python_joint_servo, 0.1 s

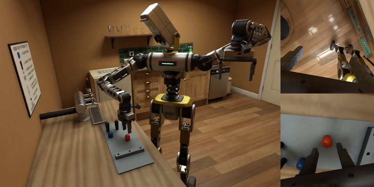R joints 56 42 -75 106 -116 88 87, 404 -167 82, 0 0 -100, 45 89 0, 43. L joints 1 118 19 108 123 -98 26, 330 374 423, 0 0 -100, 0 -100 0, 110. Torso joints 480. Base. Camera 1198 307 641, -85 -40 -34, -41 91 -5
right.servo_j([0.979, 0.740, -1.310, 1.843, -2.023, 1.538, 1.516])
right.gripper.move(0.043)
left.servo_j([0.011, 2.066, 0.337, 1.892, 2.155, -1.707, 0.446])
left.gripper.move(0.110)
torso.move(0.480)
base.move(0.000, 0.000, 0.000)

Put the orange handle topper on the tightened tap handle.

right.servo_j([0.938, 0.723, -1.333, 1.794, -2.068, 1.483, 1.498])
